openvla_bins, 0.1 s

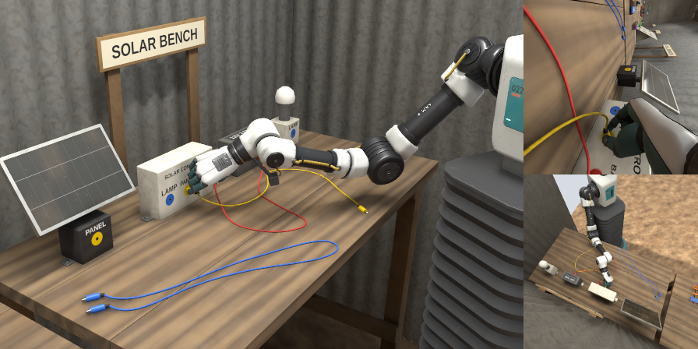R -168 36 1482, -59 42 68, -62 31 -72, 0, tips 16 38 124, 16 59 126, 7 45 62, -10 43 56, -22 42 51. Base. Camera 1539, 2 -91 -40

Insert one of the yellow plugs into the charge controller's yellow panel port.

128 128 128 128 128 128 0 128 122 130 127 134 130 128 128 128 128 128 128 128 128 128 128 128 128
